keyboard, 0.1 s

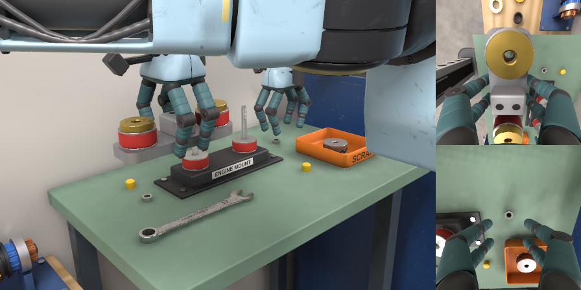R 127 295 919, 0 100 0, 79 0 61, 50, tips 19 -33 131, 19 33 131, -19 33 131, -19 -33 131. L -62 199 573, 0 100 0, -63 0 77, 46, tips 18 31 130, 19 -32 131, -19 -32 131, -19 31 131. Base. Camera 346, -1 35 94, 100 4 0

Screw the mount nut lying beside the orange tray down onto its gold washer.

R> f1 x1 L> x15
